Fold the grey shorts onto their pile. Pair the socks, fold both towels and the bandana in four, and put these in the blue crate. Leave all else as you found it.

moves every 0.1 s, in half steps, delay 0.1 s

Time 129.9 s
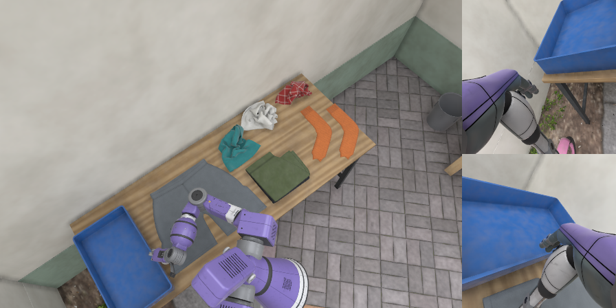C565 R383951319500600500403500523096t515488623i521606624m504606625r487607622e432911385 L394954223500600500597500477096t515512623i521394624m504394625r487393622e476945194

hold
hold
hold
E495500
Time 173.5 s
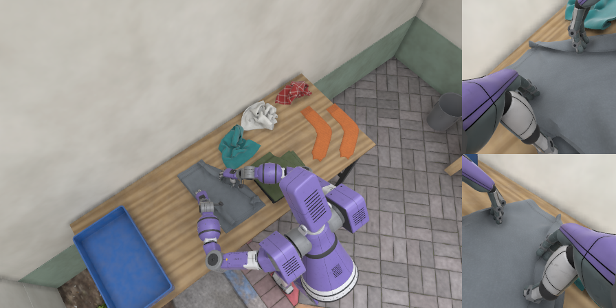C565 R460991438479597484416490553057t517512624i521584625m504584625r487585621e565937424 L429992409500600501542501409090t515506625i522401626m505400625r487400622e454930315

Rt487490498 Lt500489502i499506501
hold
Lt500497500i500502500
Rt488490499 Lt500500499i500501500
Rt489490499 Lt500502499i499500500m499500500
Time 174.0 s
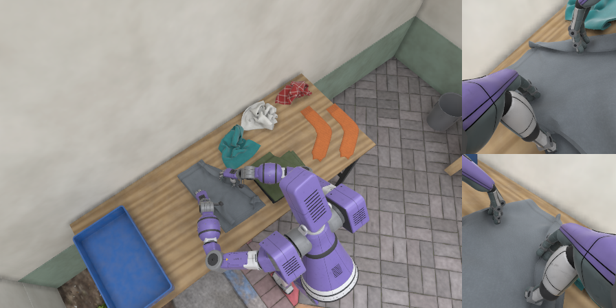C565 R460990438479597484416490553058t514511624i521584625m504584625r487585621e565937424 L429991410500600501541501409079t515498626i521405626m505402626r487406622e454930315

Rt489489499 Lm498501500r500502500
Li500501500
Lt500502500i500500499
Rt493492499 Lt500503499
R504510504t496494499 Lr500501500
